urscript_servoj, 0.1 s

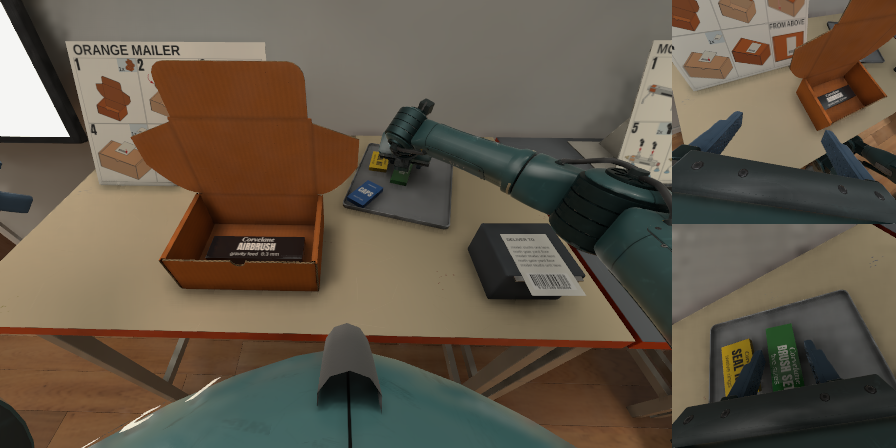R joints 76 17 -83 60 -142 68 70, 708 -153 25, 63 -21 -75, -32 -95 1, 55. L joints -18 66 57 116 -80 93 -20, 366 428 212, 55 -39 -74, -57 -82 0, 110. Torso joints 351. Base. Head 2 47. Camera 109 3 429, 68 2 -73, 3 -100 0
servoj([1.3305, 0.2882, -1.4527, 1.0440, -2.4770, 1.1932, 1.2290]) # right
rq_move(127) # right
servoj([-0.3183, 1.1497, 0.9905, 2.0292, -1.3918, 1.6163, -0.3468]) # left
rq_move(0) # left
set_torso([0.351])
set_base([0.000, 0.000, 0.0000])
set_head([0.0336, 0.8192])

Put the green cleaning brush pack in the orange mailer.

rq_move(220) # right
